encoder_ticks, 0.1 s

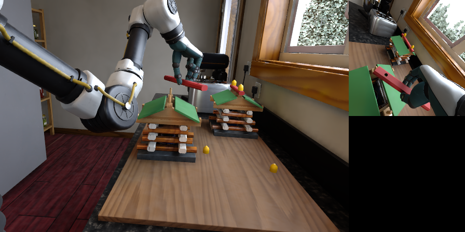R joints 41 26 99 1 -108 30, 526 -439 271, 3 -2 -100, 75 -66 3, 18, tips 15 29 124, 23 63 125, 6 62 126, -10 43 56, -22 42 51. Torso joints 460. Base. Camera -210 -561 366, 94 19 -28, 21 -97 6
2518,2342,3174,2063,821,2395,18,15,29,124,23,63,125,6,62,126,-10,43,56,-22,42,51,460,0,0,2048

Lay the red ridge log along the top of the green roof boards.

2572,2229,3080,1847,799,2480,4,17,53,116,22,52,121,5,51,121,-10,43,56,-21,41,51,460,0,0,2048
